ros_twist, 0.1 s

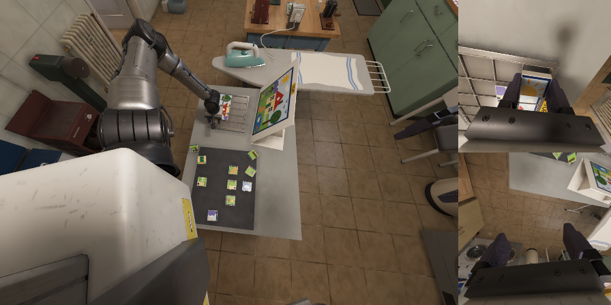R 499 43 588, 0 0 -100, 0 100 0, 94. L 222 567 43, -3 1 -100, -92 40 3, 45. Base. Head 75 69. Camera 174 54 813, 9 35 -93, 97 -26 0

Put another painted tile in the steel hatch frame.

right_twist: {linear: {x: 0.000, y: 0.000, z: 0.000}, angular: {x: 0.00, y: 0.00, z: 0.00}}
right_gripper: {position: 0.094}
left_twist: {linear: {x: -0.001, y: -0.003, z: -0.034}, angular: {x: 0.00, y: 0.00, z: 0.00}}
left_gripper: {position: 0.036}
cmd_vel: {linear: {x: 0.000, y: 0.000}, angular: {z: 0.00}}
head: {pan: 0.00, tilt: 0.00}
